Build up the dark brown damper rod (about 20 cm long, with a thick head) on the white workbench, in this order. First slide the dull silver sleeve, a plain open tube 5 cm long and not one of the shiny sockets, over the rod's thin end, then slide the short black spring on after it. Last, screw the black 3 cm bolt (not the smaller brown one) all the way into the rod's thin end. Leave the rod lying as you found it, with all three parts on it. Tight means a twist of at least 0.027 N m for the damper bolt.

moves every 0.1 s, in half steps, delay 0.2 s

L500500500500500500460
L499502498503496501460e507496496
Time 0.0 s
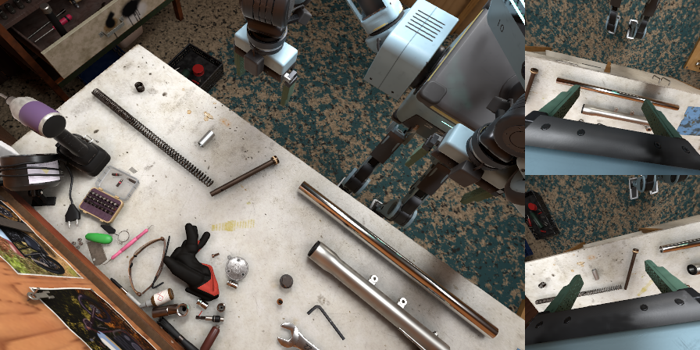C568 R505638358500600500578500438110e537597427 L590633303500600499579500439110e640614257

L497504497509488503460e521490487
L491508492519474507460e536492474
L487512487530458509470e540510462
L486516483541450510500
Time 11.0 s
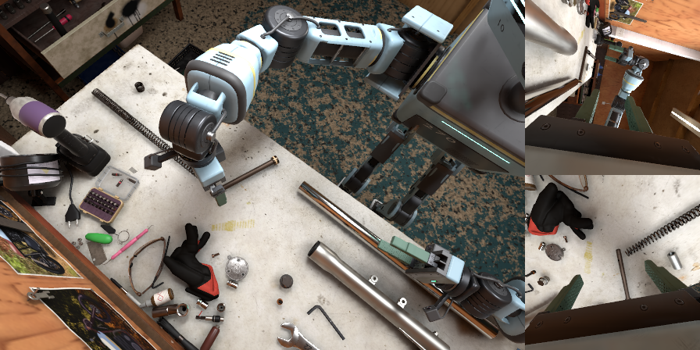C568 R476663312504600495450507586110e514624380 L571657277412495548505400498046e693672234

R498494507506502504500
hold
hold
hold
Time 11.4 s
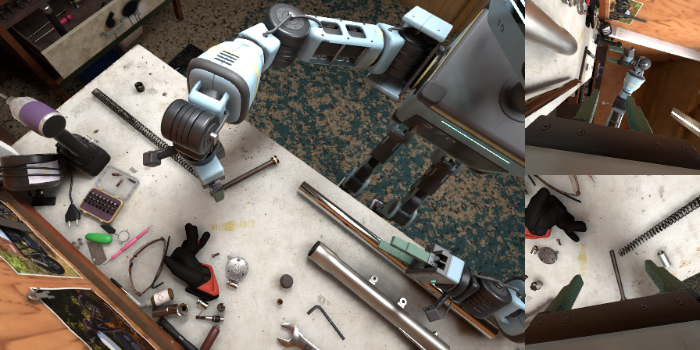C568 R475661314500600500451500587110e515622379 L571657277412495548505400498046e693672234

R508510504500500500460
R518520511500500500460
R534536521500500500460
R549550528500500500460
R559564534499500498468
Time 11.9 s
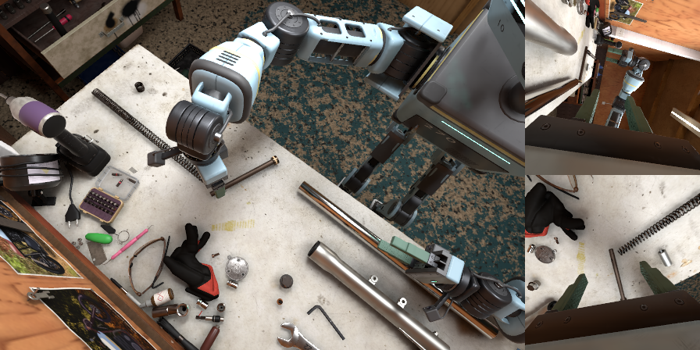C568 R477664315500600500451500587086e514623382 L571657277412495548505400498046e693672234

R559572534
R549572528
R536570520
R520562510e499516517
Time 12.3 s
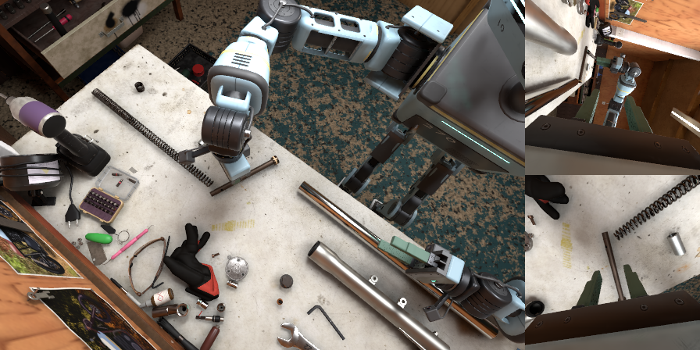C568 R489677322500600500451500587040e512629396 L571657277412495548505400498046e693672234

R508550504
R501532502
R500520500
R500510500
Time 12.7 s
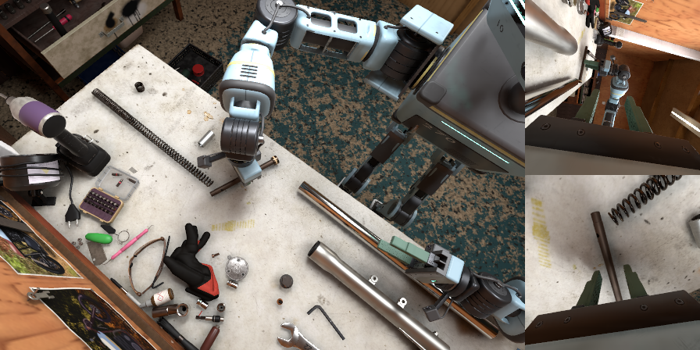C568 R494690325500600500451500587040e512634401 L571657277412495548504400498046e693672234

hold
hold
R500500500500500500460
hold
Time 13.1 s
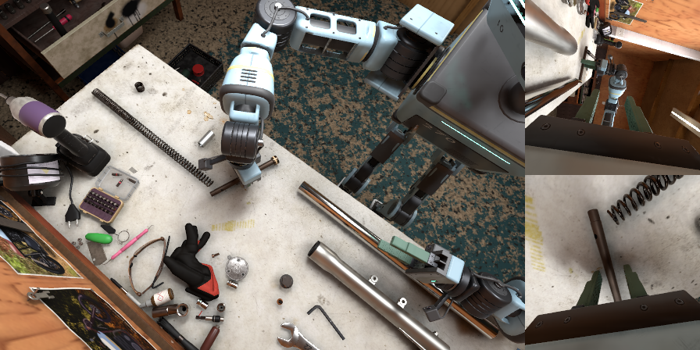C568 R494693325500600500451500587040e512635401 L571657277412495548505400498046e693672234

hold
hold
hold
hold
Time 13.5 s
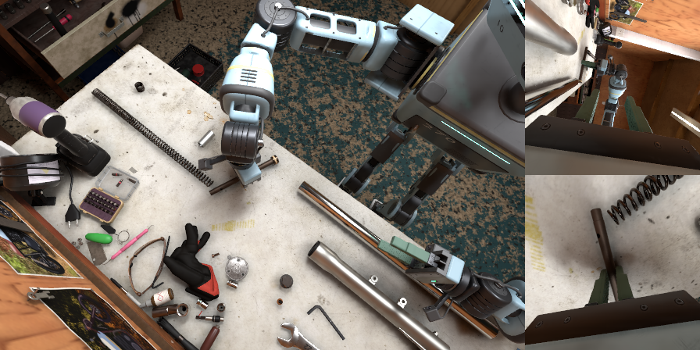C568 R494693325500600500451500587014e512635401 L571657277412495548505400498046e693672234

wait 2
R500490500
R500480500
R503464497500502500500
R508452493501506502500
R518444486501514502500
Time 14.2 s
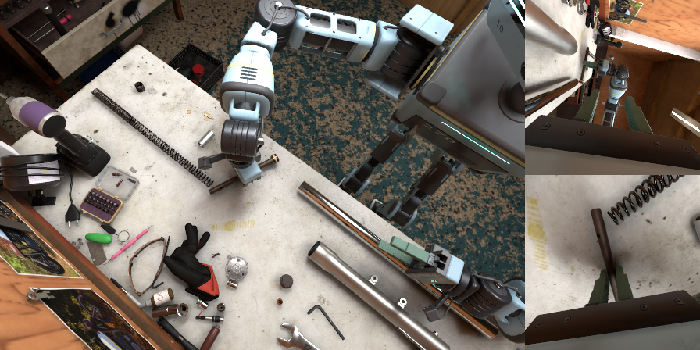C568 R494690325500600500451500587014e512634401 L571657277412495548505400498046e693672234

R529442480503524501500
R539446471503534501500
R547452464501540502500e505468471
R551456463501542502500e508462466
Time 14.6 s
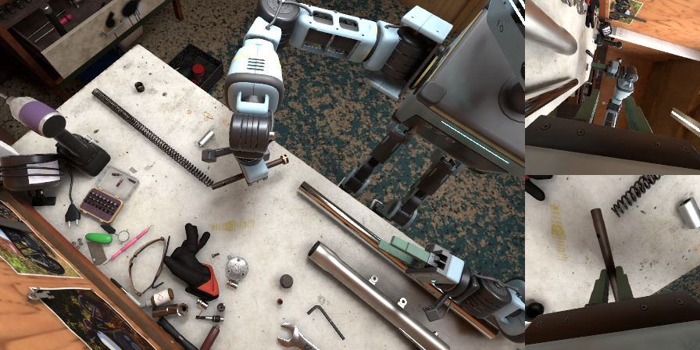C568 R499678322499600501464499593014e512630398 L571657277412495548505400498046e693672234

R553456462501544502500
R553456462501546502500
R552456460499546503500 L498500501
R552456460499544504500 L493498504
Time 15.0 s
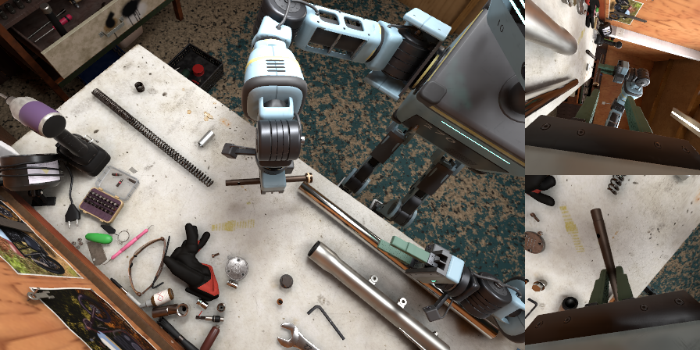C568 R511669313497600502497498600014e514623390 L571657277412495548505400498046e693672234

R555458461501544504500 L486498509
R553462462501540502500 L480496511
R551468463499536503500 L476496512
R547480468499526503500 L479498513
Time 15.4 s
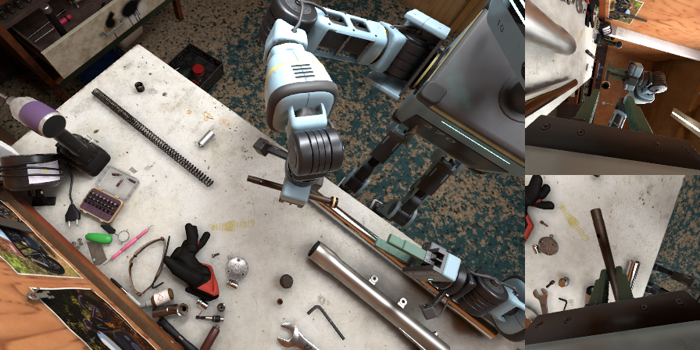C568 R522660305494600503531498595014e517616380 L569656278412495548505400498046e691671234

R540490475498516501500 L483496512
R528496483500508500500
R518500490500504500500
R509502495
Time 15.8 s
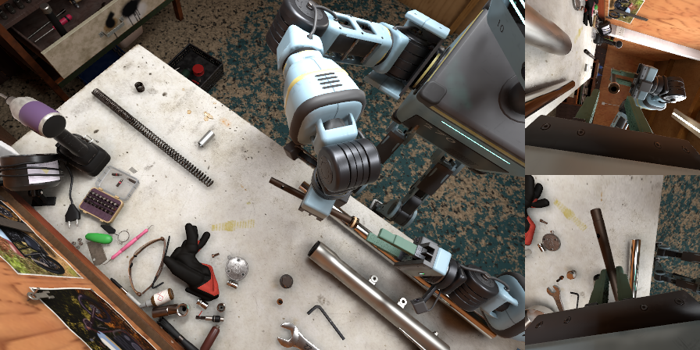C568 R532656298493600503547500588014e521611372 L564656281412495548505400498046e686669233

R504500499 L500500500
hold
hold
L493500504
L485498507
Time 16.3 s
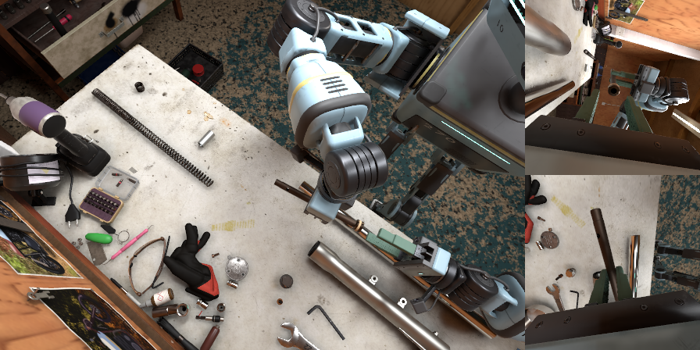C568 R534656297493600504548500588014e522611370 L564656281412495548505400498046e686668233

L475496512
L468496517
L466496517
L469498516
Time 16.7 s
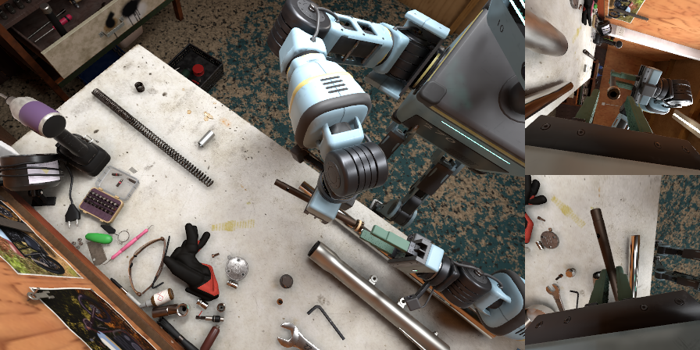C568 R534656297493600504547500588014e522611370 L560655283412495548505400498046e682667233

L477498514
L486500509
hold
hold
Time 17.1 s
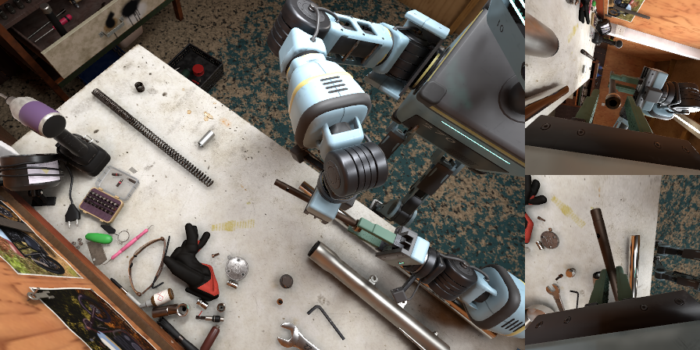C568 R534656297493600504547500588014e522611370 L554655286412495548505400498046e675665234

L500500500500498500460
L500500500500500500460
L500498500500500500463
hold
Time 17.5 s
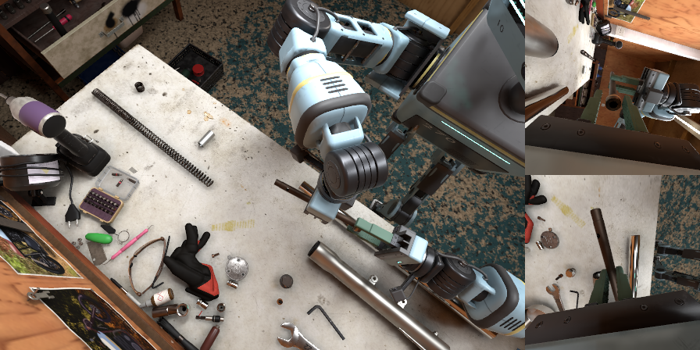C568 R534656297493600504547500588014e522611370 L554655286412495547505400498030e674664234

R500498500 L500500500
hold
hold
R500500500500500500526
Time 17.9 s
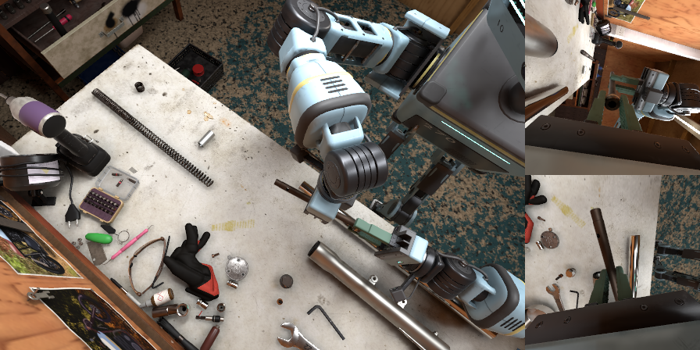C568 R534656297493600504547500588014e522611370 L554655286412495547505400498025e674664234

hold
hold
hold
R500494500e503492503
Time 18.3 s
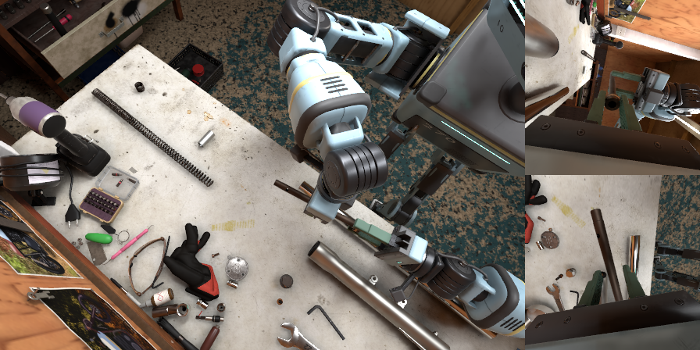C568 R534656297493600504547500588040e522611370 L554655286412495547504400498025e674663234

R500484500e505488503
R499468503500498500500e505488503
R494456508499494498500e506484506
R479450519501486497506
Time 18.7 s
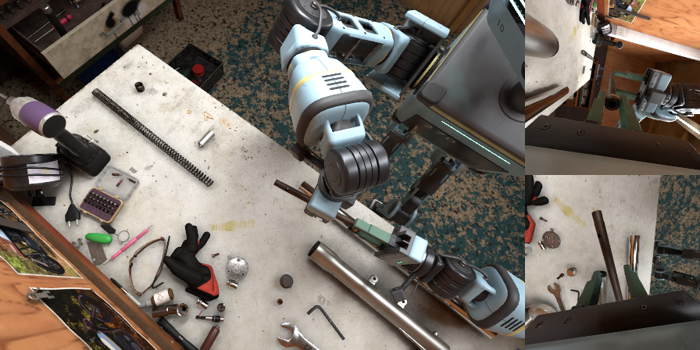C568 R534654297493600504547500588040e522609371 L554655286412495547504400498025e674663234

R461448536502476499500
R442460554501462497500
R425474568501450496500
R414486578501446497500
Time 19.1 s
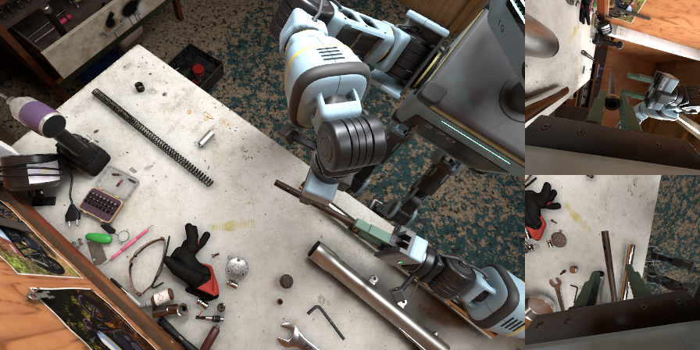C568 R527643303494600503534499594046e522607374 L554655286412495547504400498025e674663234

R411494581501442497500
R411506581501442497500e486528568
R414522578501444497500
R417538575499446498500
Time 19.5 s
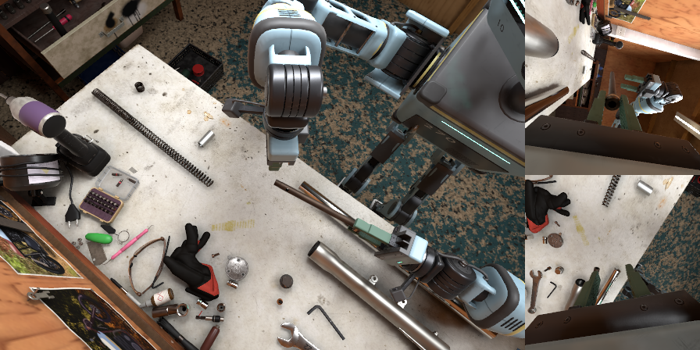C568 R508640320496600502492498600046e518613389 L554655286412495547504400498025e674663234

R420556572499448498500
R423566569501450497500
R425572568502450499500
R428574565500452500500
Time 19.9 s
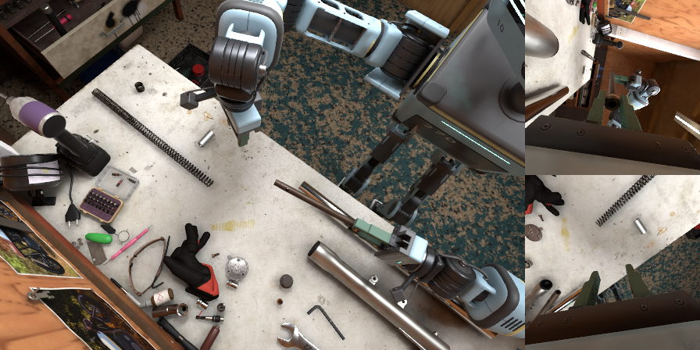C568 R490650337498600501454499589046e515622403 L554655286412495547504400498025e674663234

R432574562499456498500
R443570552499462498500e503524530
R457562537498472501500
R474546523499482503500
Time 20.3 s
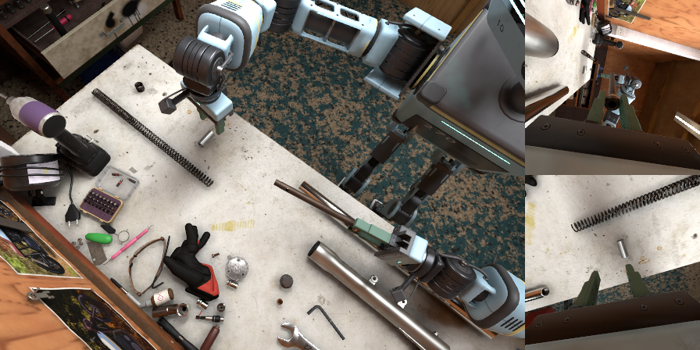C568 R474666351500600501427500568046e515631412 L554655286412495547504400498025e674663234

R489532512500492500500
R497518503
hold
hold
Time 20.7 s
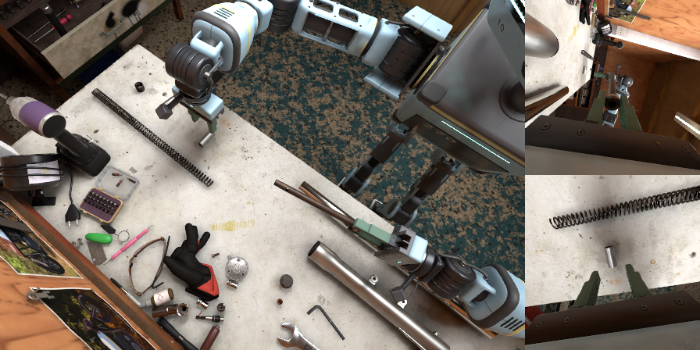C568 R469676355500600500419500559046e515635416 L554655286412495547504400498025e674663234

hold
hold
R501512497
R503528497500504500500
R503546497500506500500
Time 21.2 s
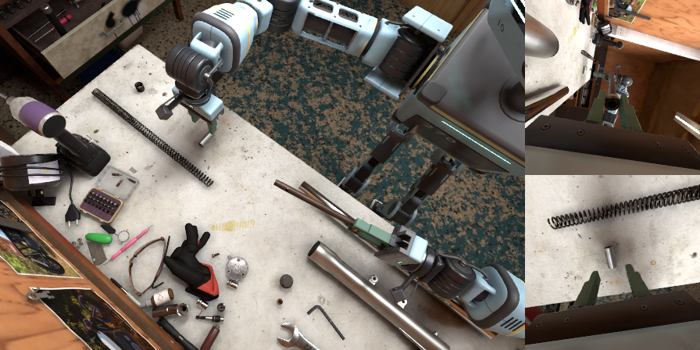C568 R469676355500600500419500559046e515635416 L554655286412495547504400498025e674663234

R505558496500508500500
R505560496500508500500
R503552497
R502536499500502500500
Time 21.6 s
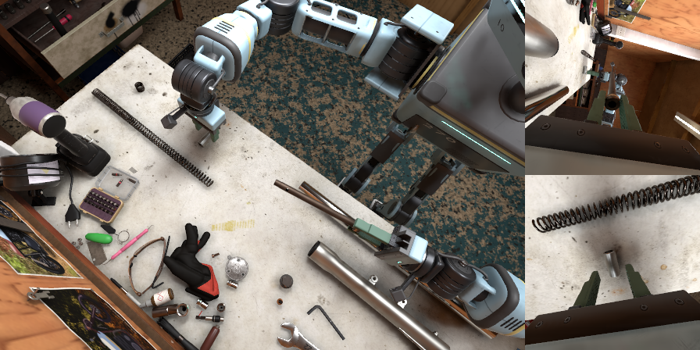C568 R470687354500600500422500563046e515638417 L554655286412495547504400498025e674663234

R500520500
R500508500
hold
hold
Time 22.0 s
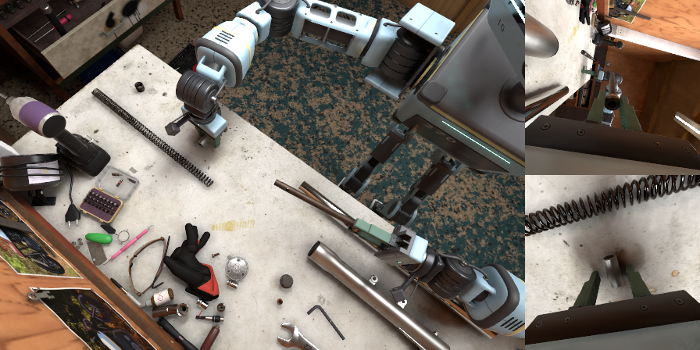C568 R471694354500600500423500564046e515640417 L554655286412495547504400498025e674663234

R500506500500500500460
R500506500500500500460
R498506501500500500460
hold
hold
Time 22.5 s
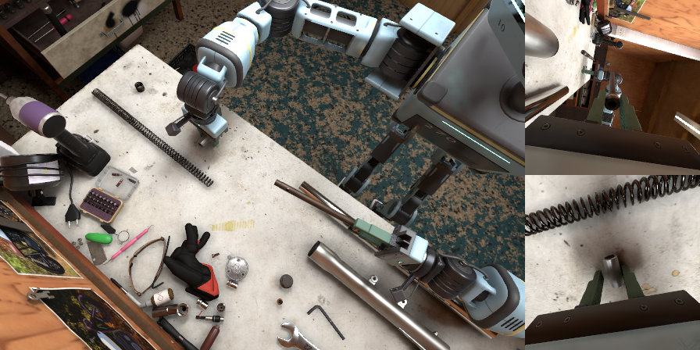C568 R471694354500600500423500564027e515640417 L554655286412495547504400498025e674663234

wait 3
R499496503
R498484501500498500500
R503466495497492499500
R509454489497484497500
